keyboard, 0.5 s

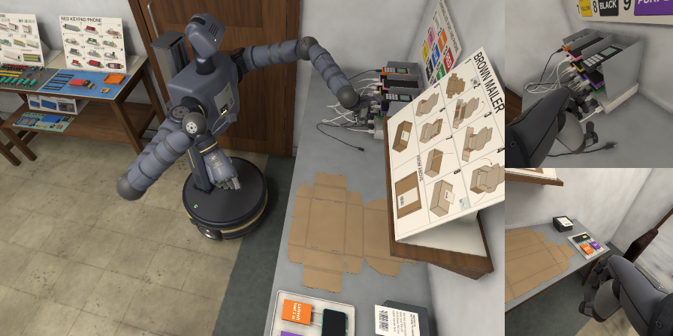R -94 764 573, 32 94 10, 30 0 -95, 13, tips 17 28 106, 17 67 108, 6 43 74, -10 40 66, -22 39 60. L 420 890 959, 32 94 -15, -44 1 -90, 8, tips 17 -30 106, 18 -64 108, 6 -43 74, -10 -41 66, -22 -39 59. Base. Camera 1804, -5 77 63, 100 6 0

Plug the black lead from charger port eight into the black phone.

L> a20 f88 s27 k3 e8 l4
